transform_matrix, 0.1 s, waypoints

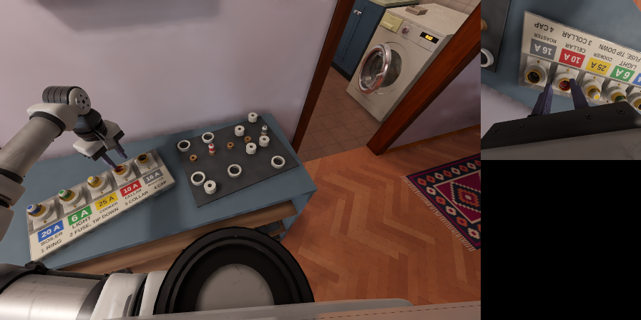R 634 364 926, -1 0 -100, -89 45 1, 33. Base. Camera 244 -5 1421, 60 -4 -80, -6 -100 0
matrix: -0.451 -0.893 -0.005 0.634 -0.893 0.451 0.004 0.364 -0.001 0.006 -1.000 0.926; gripper: 0.033
base: 0.000 0.000 0.000

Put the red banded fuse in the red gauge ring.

matrix: -0.451 -0.892 -0.012 0.672 -0.892 0.451 -0.006 0.263 0.011 0.008 -1.000 0.926
